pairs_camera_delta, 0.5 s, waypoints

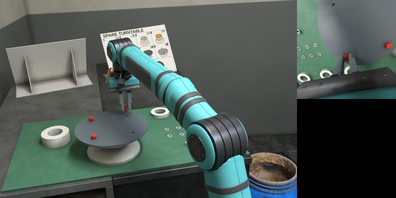R -88 30 1301, 5 91 41, -97 14 -19, 15. Camera 701, -5 -91 -41

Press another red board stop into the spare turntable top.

position x=+4 y=+21 z=+9 rotation rx=+0.0 ry=+0.0 rz=+0.1 grip=-15
